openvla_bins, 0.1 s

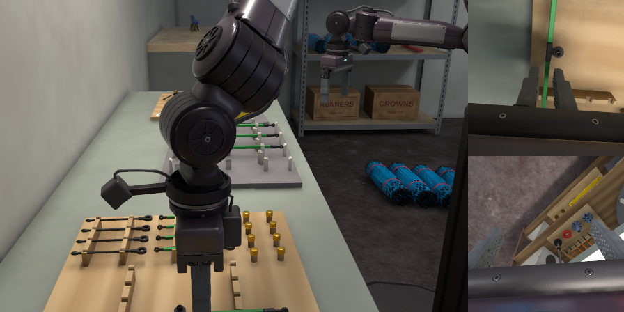R 296 -177 1431, 1 94 35, -63 27 -73, 110. L -38 167 568, 0 94 35, -7 -34 94, 18. Base. Camera 412, 0 -94 -35

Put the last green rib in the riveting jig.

128 128 128 128 128 128 255 128 131 129 128 128 128 41 128 128 128
